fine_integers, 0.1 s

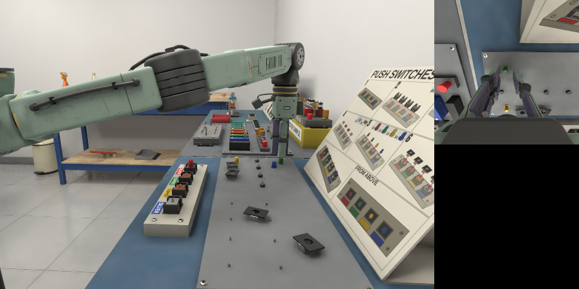R 860 139 41, -1 0 -100, -27 -96 0, 25. Base. Camera 541 -551 246, 19 95 -25, 98 -20 0
86002,13899,4133,31112,-4199,-218,2533,0,0,0

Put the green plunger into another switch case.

86173,13923,4120,31126,-4195,-8,2533,-10,-19,-1
